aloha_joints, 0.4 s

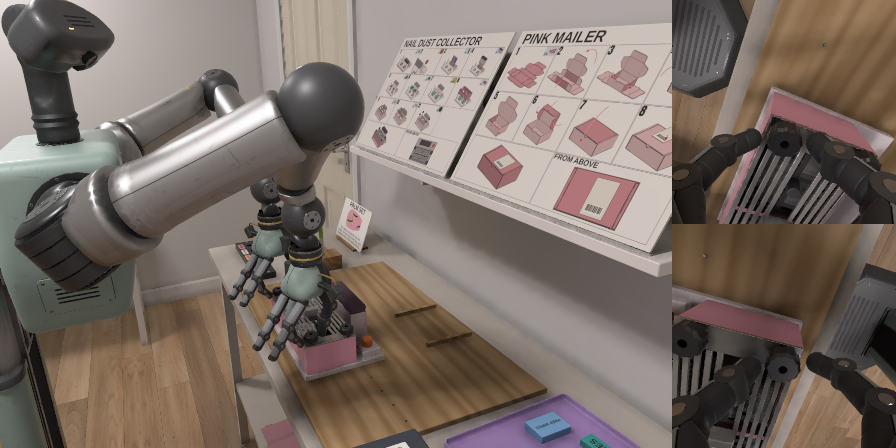R joints 121 27 -122 127 -60 12 -15, 411 -119 108, 0 1 -100, -94 -35 0, 34, tips 0 -27 145, 23 102 130, 0 25 147, -23 102 130. L joints 115 25 -115 125 -66 10 25, 413 96 108, 1 0 -100, 95 32 1, 33, tips 0 26 145, 23 -102 130, 0 -25 146, -23 -102 130. Torso joints 663. Base. Camera 145 -936 614, 35 88 -32, 92 -39 -4
[2.005, 0.444, -2.002, 2.179, -1.158, 0.180, 0.444, 0.26, 0.000, 0.026, 0.145, 0.023, -0.102, 0.130, 0.000, -0.025, 0.146, -0.023, -0.102, 0.130, 2.107, 0.475, -2.138, 2.216, -1.045, 0.204, -0.267, 0.27, 0.000, -0.027, 0.145, 0.023, 0.102, 0.130, 0.000, 0.025, 0.147, -0.023, 0.102, 0.130, 0.663, 0.000, 0.000, 0.000]

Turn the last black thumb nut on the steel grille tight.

[1.956, 0.462, -1.946, 2.172, -1.214, 0.164, 1.375, 0.26, 0.000, 0.026, 0.145, 0.023, -0.103, 0.128, 0.000, -0.025, 0.146, -0.023, -0.102, 0.129, 2.158, 0.449, -2.203, 2.221, -0.976, 0.215, -1.192, 0.27, 0.000, -0.026, 0.145, 0.023, 0.102, 0.130, 0.000, 0.025, 0.147, -0.023, 0.102, 0.130, 0.663, 0.000, 0.000, 0.000]
